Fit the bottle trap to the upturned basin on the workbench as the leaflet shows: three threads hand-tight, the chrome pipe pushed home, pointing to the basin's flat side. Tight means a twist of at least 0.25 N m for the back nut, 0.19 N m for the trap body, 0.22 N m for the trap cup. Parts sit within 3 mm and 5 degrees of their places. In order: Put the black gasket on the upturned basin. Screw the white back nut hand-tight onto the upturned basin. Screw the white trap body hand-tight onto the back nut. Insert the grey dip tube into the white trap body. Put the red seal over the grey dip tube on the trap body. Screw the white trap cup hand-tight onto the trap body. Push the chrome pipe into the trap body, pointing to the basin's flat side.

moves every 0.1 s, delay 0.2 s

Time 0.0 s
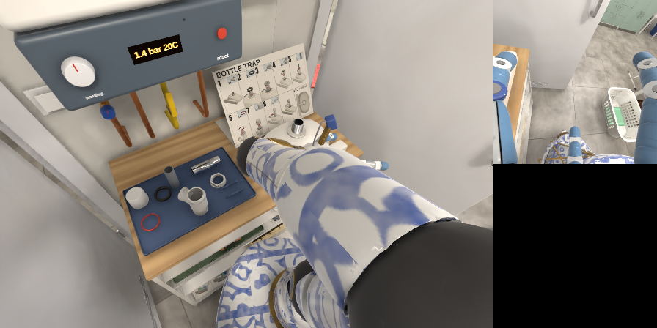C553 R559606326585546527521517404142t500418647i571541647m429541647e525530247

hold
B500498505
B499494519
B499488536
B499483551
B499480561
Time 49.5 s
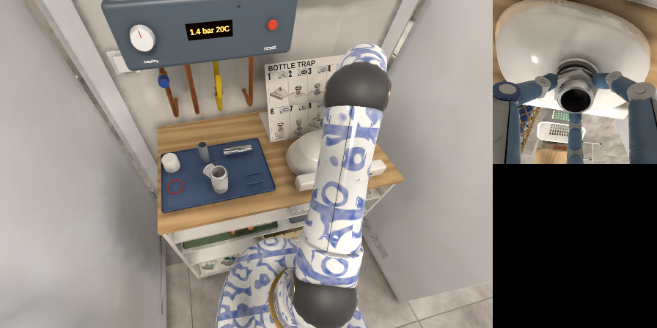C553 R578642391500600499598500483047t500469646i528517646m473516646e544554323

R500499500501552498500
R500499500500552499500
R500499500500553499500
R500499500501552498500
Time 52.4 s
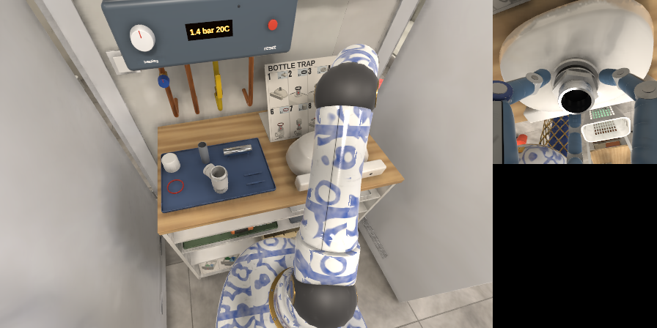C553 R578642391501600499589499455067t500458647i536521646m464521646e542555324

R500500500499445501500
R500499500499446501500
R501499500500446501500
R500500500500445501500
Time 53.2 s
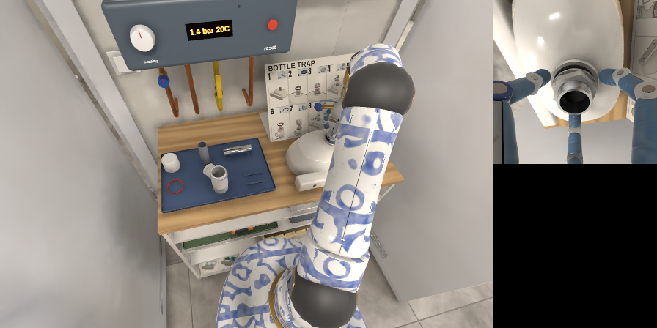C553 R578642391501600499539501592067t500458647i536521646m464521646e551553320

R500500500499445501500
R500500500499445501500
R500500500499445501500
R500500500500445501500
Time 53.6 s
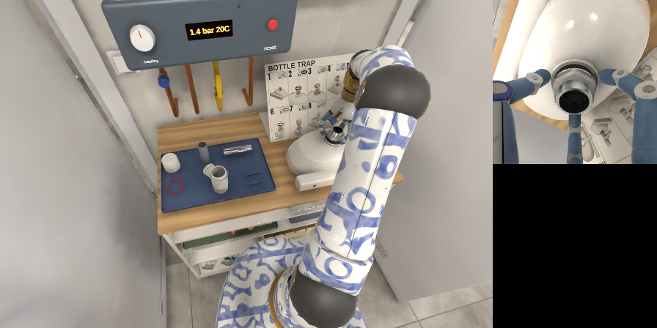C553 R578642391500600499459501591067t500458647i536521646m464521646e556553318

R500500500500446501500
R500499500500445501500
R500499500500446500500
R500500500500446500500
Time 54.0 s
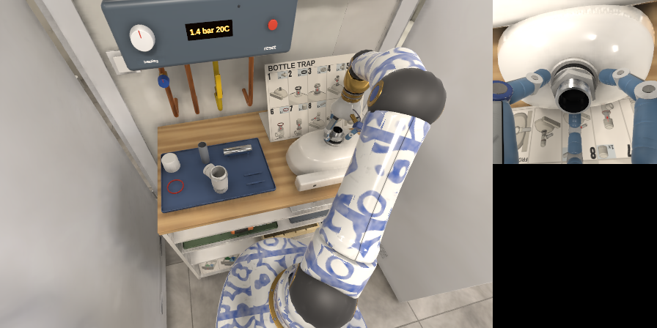C553 R578643391500600499405500532067t500458647i536521646m464521646e561553317

R499500500499445501500
R500500500499445501500
R500500499500445501500
R500500499500445501500
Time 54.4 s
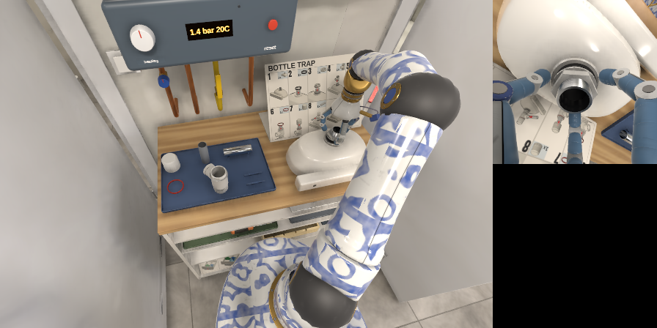C553 R578642391500600499407500463067t500458647i536521646m464521646e566554315

R500500500500449500500
R500500500500468500500
R500499500500489500500
R500499500500498500500
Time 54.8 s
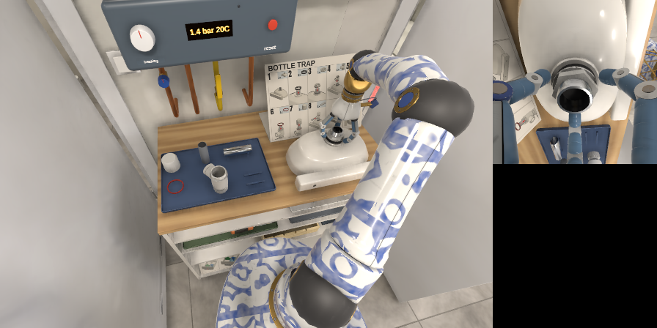C553 R578642391500600499472499404067t500458647i536521646m464521646e571556314

R500500500
Rt500503500i498499500m502499500
Rt500505500i496498500m504498500
Rt500505500
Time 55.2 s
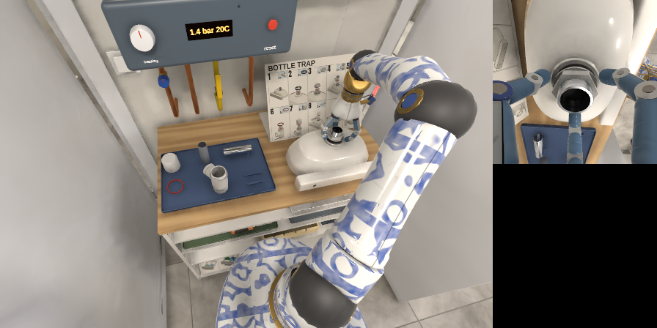C553 R578642391500600499482499402067t500458647i536521646m464521646e571556313

Rt500505500i496498500m504498500
Rt500505500i496498500m504498500
Rt500505500i496498500m504498500
Rt500502500i496498500m504498500
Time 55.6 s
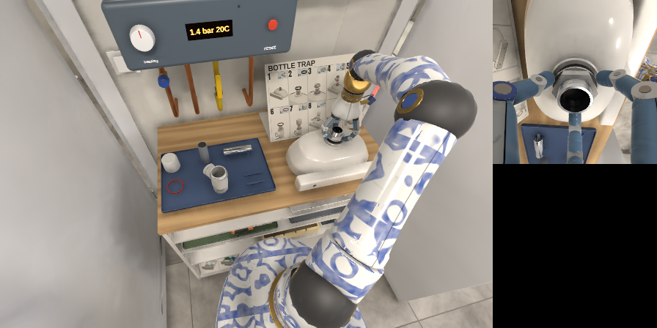C553 R578642391500600499482499402057t500464647i532519647m468518646e571556313

Rt500499500i500499500m503498501
Rt500502499i499499499m500499500
Rt500511497i488493497m510494497
Rt500520493i478488491m520488491
Rt500524491i472484487m527485487
R500500500500504500500m526485487
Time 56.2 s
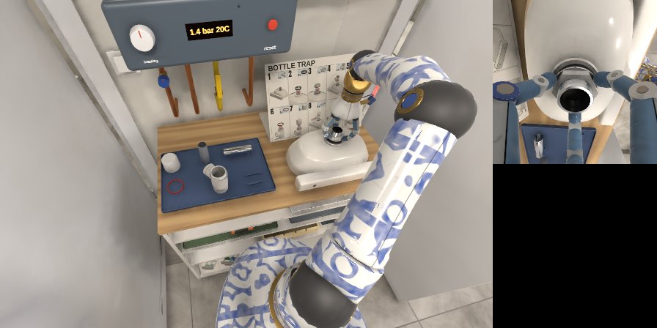C553 R578642391500600499482499402050t500467647i530517646m472516646e571556313

R500499500500522500500
R500499500500541500500
R499500499500551499500
R499500499501553499500
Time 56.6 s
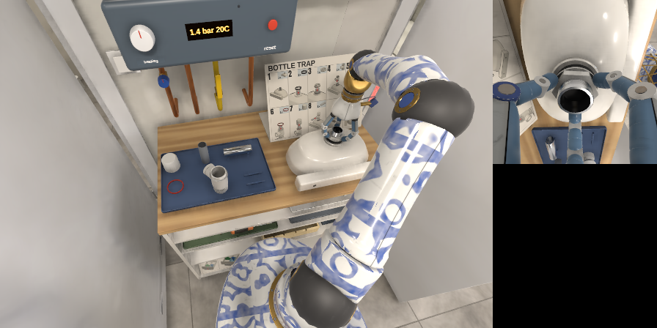C553 R578643391500600499469499405048t500468646i528517646m473516646e570556314

R499499499501553500500
R500499499500553500500
R499500500500552500500
R499500500500552499500
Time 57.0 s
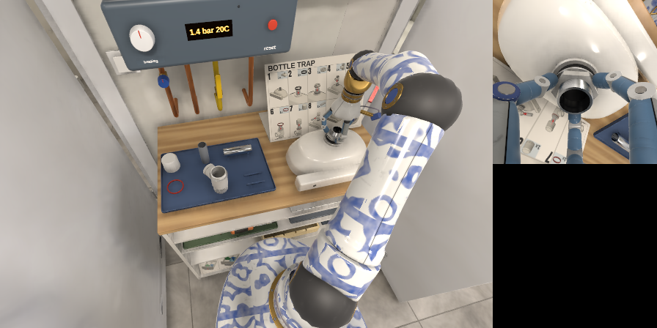C553 R578643391500600499407500463048t500468646i528517646m472515646e565554315

R499500499500553499500
R499499499501553499500
R499499499501553499500
R499500500501552500500
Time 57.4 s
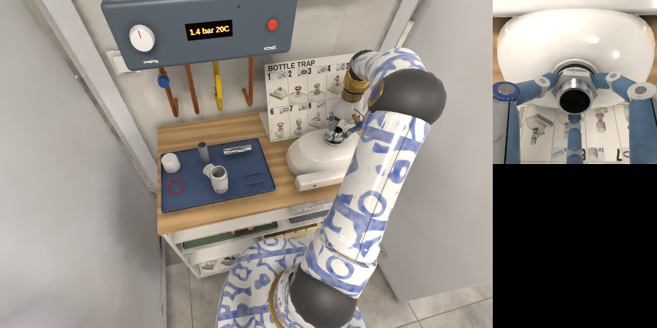C553 R578643391500600499408501539048t500468646i528517646m472515646e561553317

R499500500501553500500i476484488
R499500500500553499500
R499500500500552499500
R499500500501553499500
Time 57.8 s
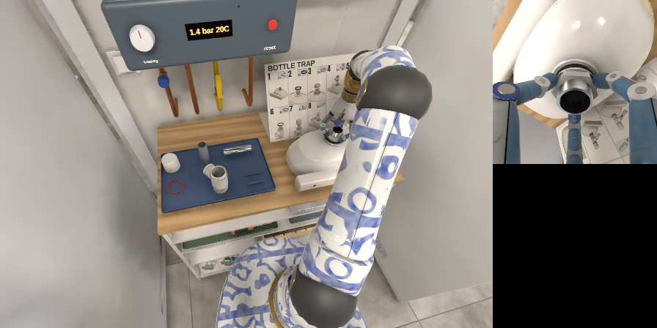C553 R578643391500600499463501593048t500468646i528517646m472515646e556553318

R499500500501553499500
R499500500501553499500
R499500500501552499500
R499500500501553499500
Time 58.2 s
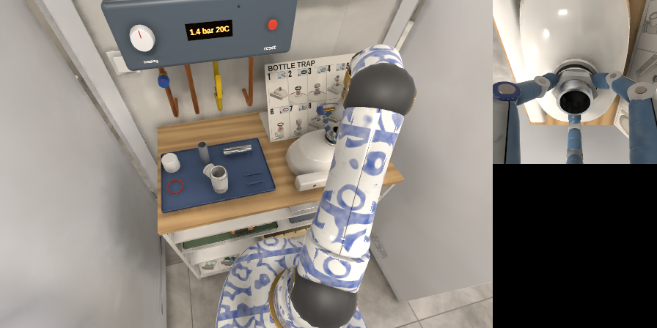C553 R578643391500600499539501592048t500468646i528517646m472516646e551553320

R499500500501553499500
R499500500501553499500
R499500500500552499500
R499500500500553499500
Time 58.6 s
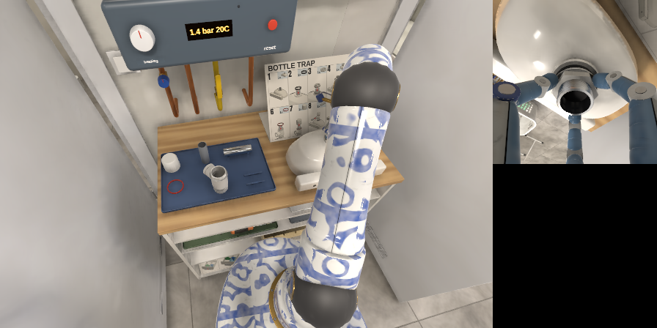C553 R578643391500600499593500537048t500469646i528517646m472516646e547553322

R499500501501553499500
R499500500501553498500
R500500500500552498500t500521492i475483488m527485487
R500500500500553499500
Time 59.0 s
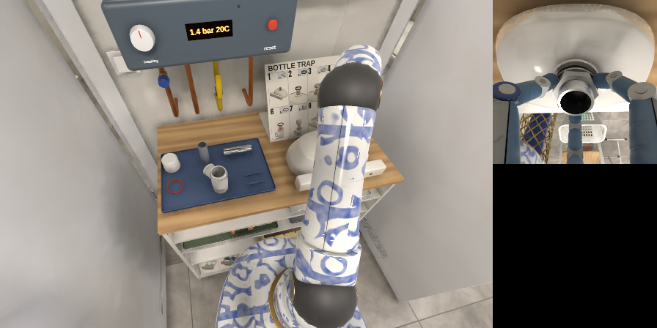C553 R578643391499600499595500469048t500469646i528517646m473516646e542555324

R500500500500553499500
R500500500500550499500
R500500500500542499500
R501500500500533499500i471486487m523482487
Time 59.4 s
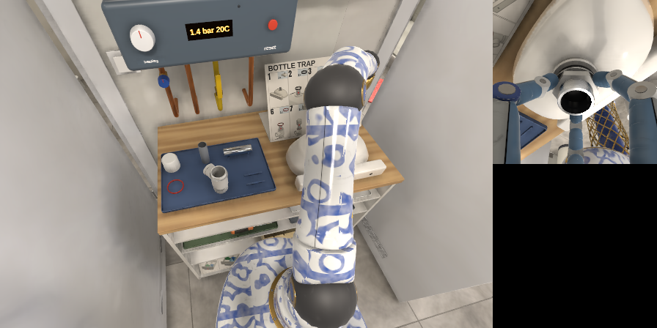C553 R578643391500600499537499407048t500469646i530515646m474518646e537557326

R501500500500528499500i469490487m521479487
R500499500500525499500i468494487m519476487
R500499500500516499500i468497488m517474487
R500499499500507500500i467499488m516473488
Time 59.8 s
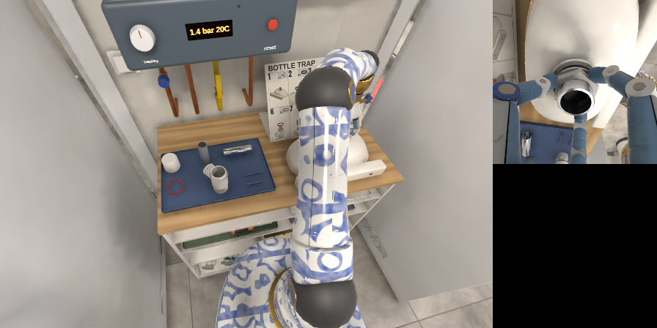C553 R578643391500600499490499401048t500469646i532508646m478522645e534559328

Ri466500487m516472487
Ri466501487m515471487
Rt500516495i474497491m515479491
R500500500t500506498i492498498m505493498
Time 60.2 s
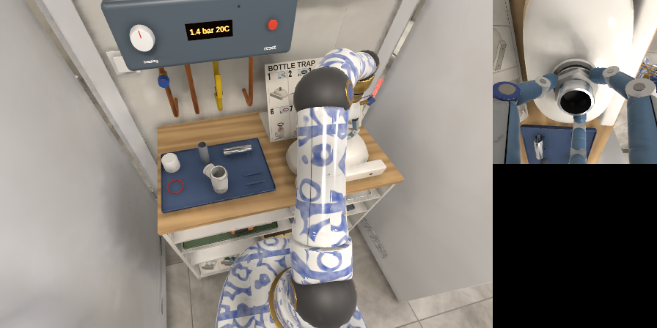C553 R578643391500600499481499402047t500469646i531510646m478521645e533559328

R500500500500501500500t500499500i501498500m501502500
R500499500i502499500m500502500
Rt500499500i502500500m499502500
R500499500t500498500i502501500m499501500
Rt500495500i504504500m494502500
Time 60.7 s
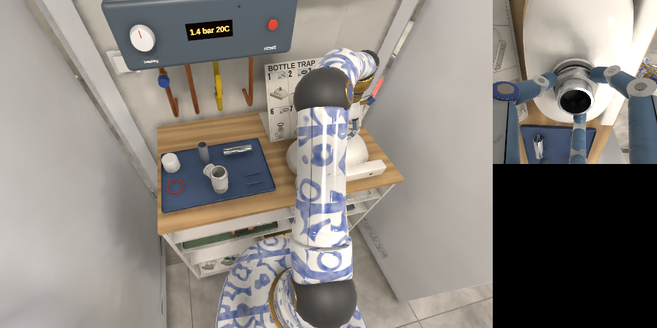C553 R578643391500600499481499402052t500467647i533510646m476523646e534559328

Rt500491500i504507500m490501500
Rt500493500i502508500m490499501
Rt500496500i500507500m493498501
R500498500t500501500i499504500m497497500
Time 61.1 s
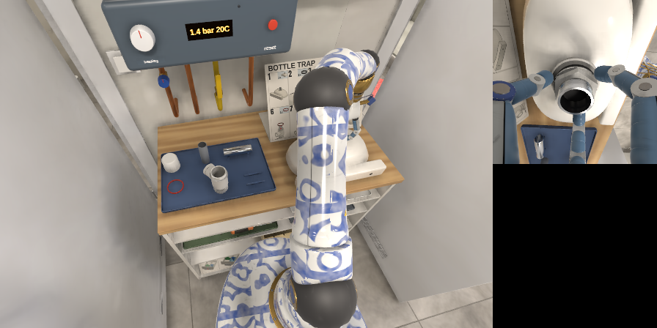C553 R578643391500600499481499402063t500460647i537515646m469524646e533559328

R500489500t500501500i499502500m499498500
R499479500502498499500
R494473498509487497500
R487474496515476495500
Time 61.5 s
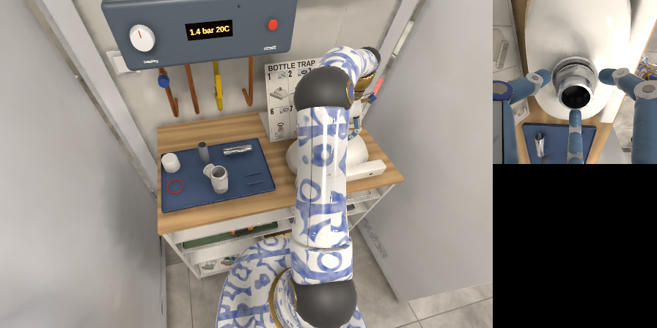C553 R578640391500600499481499402066t500459647i536520646m465521646e533558328

R476480495518469493500e492459451
R466488495519467491500
R457496494517466489500
R451501493515466488500
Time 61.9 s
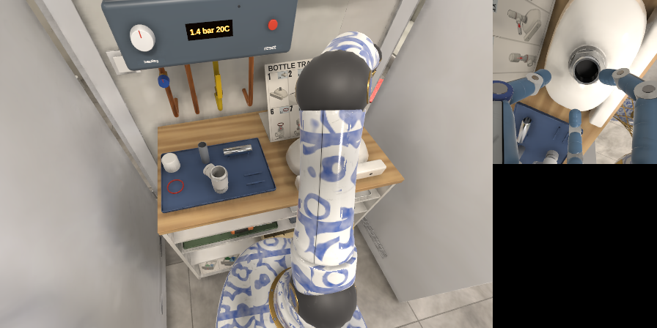C553 R571630390504597523517522404066t500459647i536521646m465521646e530545313

R447505494511466487500
R446507495508467487500
R446509495505469488500
R447510494503470489500
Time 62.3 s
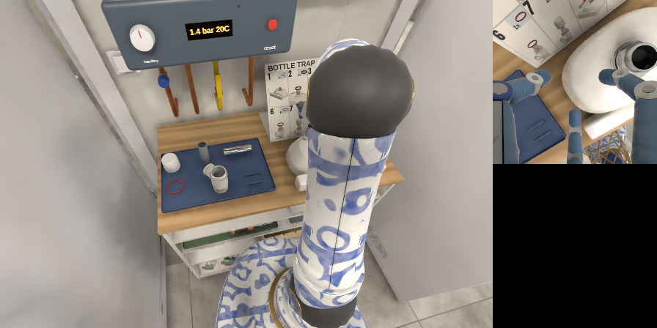C553 R550631388505589544566531431066t500459647i536521646m465521646e528534294

R446510492501469490500
R447509491500469490500
R447508489499469490500
R448507485498470490500
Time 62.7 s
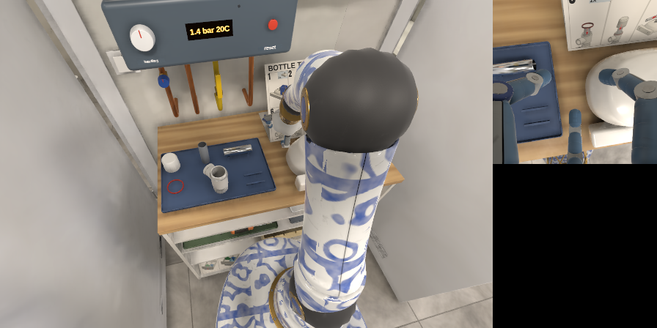C553 R526635385498587549593519470066t500459647i536521646m465521646e526533289

R448505482497469490500
R450503479496468489500
R452500475494468488500
R454498471493467488500
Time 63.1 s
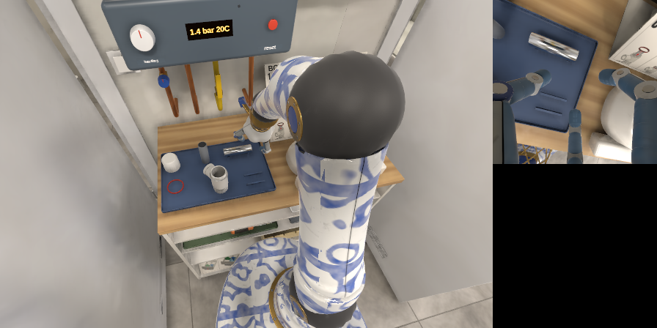C553 R507638379491589545599505509066t500459647i536521646m465521646e522532288

R458496467491466488500
R463496465490466488500
R470500467490466489500
R478505472490468490500
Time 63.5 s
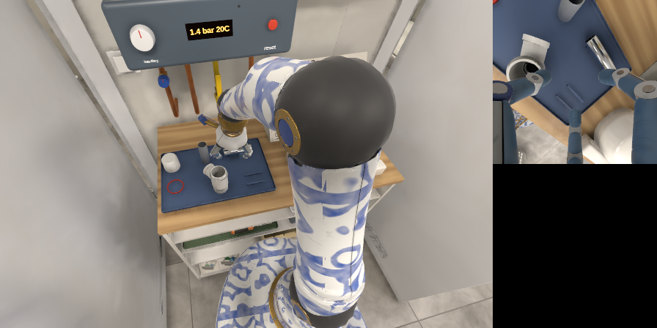C553 R485638364490595529578490561066t500459647i536521646m465521646e519532285

R488511483491475493500
R495513493493482496500
R498509498496490499500
R499503500498497500500
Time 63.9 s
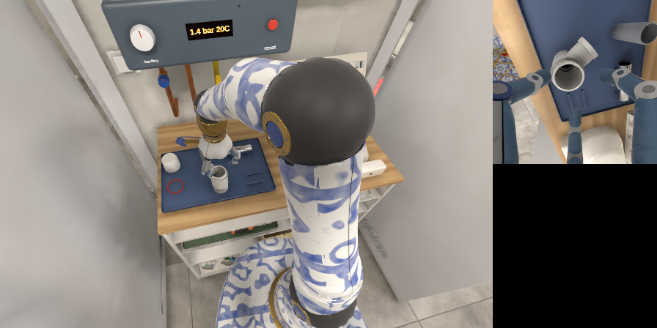C553 R477641354494599513544491589066t500459647i536521646m465521646e517533287

R500500500
hold
R501501500
R500505500496500498500
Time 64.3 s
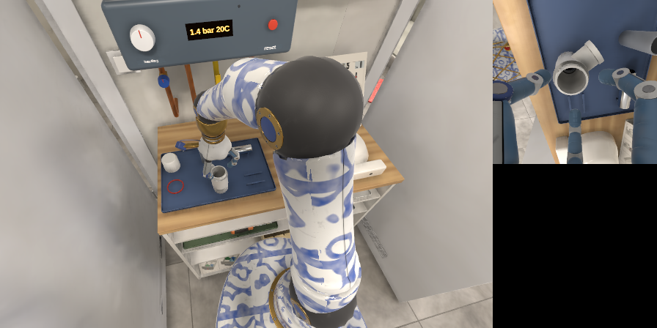C553 R477642353494599510539493592066t500459647i536521646m465521646e516534290

R500510501493500496500
R500514501493500495500
R500516500495500496500
R500514500
